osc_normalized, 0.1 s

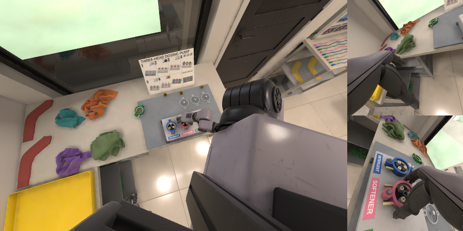R 169 -285 888, 0 1 -100, 99 11 0, 84, tips 14 -2 125, 25 97 126, 5 97 125, -12 42 57, -28 40 52. L 250 240 1022, 0 0 -100, -94 34 0, 96, tips 15 12 123, 26 -105 124, 5 -106 125, -16 -106 122, -40 -102 103. Base. Camera 177 -49 1732, 10 -30 -95, -94 -33 0

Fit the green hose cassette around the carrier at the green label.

[0.000, 0.000, 0.000, 0.000, 0.000, 0.000, -0.82, 0.000, 0.000, 0.000, 0.000, 0.000, 0.000, 0.000, 0.000, 0.000, 0.001, -0.001, 0.010, -0.002, -0.001, 0.007, 0.000, 0.000, 0.000, 0.000, 0.000, 0.000, -1.00, 0.000, 0.000, 0.000, 0.000, 0.000, 0.000, 0.000, 0.000, 0.000, 0.000, 0.000, 0.000, 0.000, 0.000, 0.000, 0.000, 0.000, 0.000]
